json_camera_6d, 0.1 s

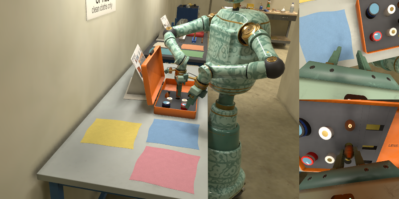R 179 -42 1745, -5 92 40, -9 -40 91, 27. L 210 26 1464, -33 77 55, 56 -31 77, 48. Base. Camera 726, 5 -91 -40
{"right": {"position": [0.179, -0.042, 1.745], "rotation": [-0.994, -0.008, -0.106, -0.094, -0.401, 0.911], "gripper": 0.027}, "left": {"position": [0.210, 0.026, 1.464], "rotation": [-0.758, -0.563, 0.331, 0.564, -0.310, 0.766], "gripper": 0.048}, "base": [0.000, 0.000, 0.000]}

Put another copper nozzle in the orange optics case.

{"right": {"position": [0.178, -0.038, 1.746], "rotation": [-0.994, -0.008, -0.106, -0.094, -0.401, 0.911], "gripper": 0.000}, "left": {"position": [0.210, 0.025, 1.465], "rotation": [-0.758, -0.563, 0.331, 0.564, -0.310, 0.766], "gripper": 0.048}, "base": [0.000, 0.000, -0.001]}
